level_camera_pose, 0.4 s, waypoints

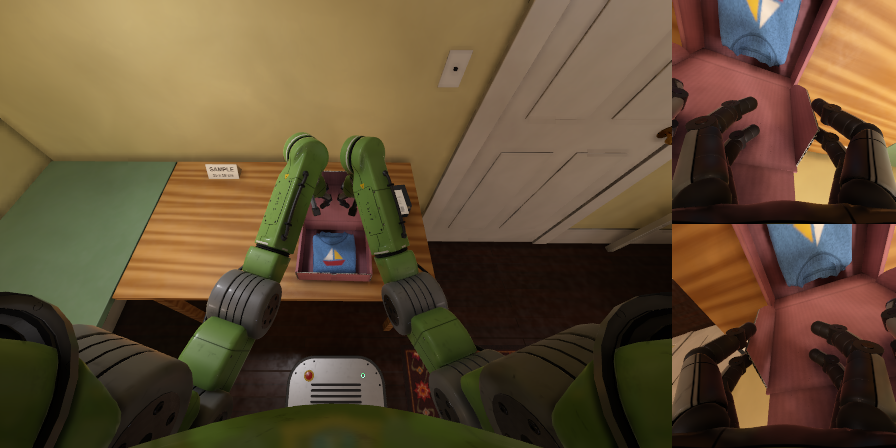R 76 609 466, 8 96 25, -95 0 30, 60, tips 19 -38 146, 18 38 146, -18 39 146, -18 -40 147. L -82 609 465, -8 97 24, -96 0 -29, 60, tips 18 38 147, 18 -38 147, -18 -38 146, -18 40 147. Base. Head 0 57. Camera 838, 0 84 54, 100 0 0
R519652367508596525405500530060t500500500i500500500m500500500r500500500 L479652366492597524404500471060t500500500i500500500m500500500r500500500 B500500500 E500500

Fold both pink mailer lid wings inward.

Rm500499500r500507499 Lr500494500
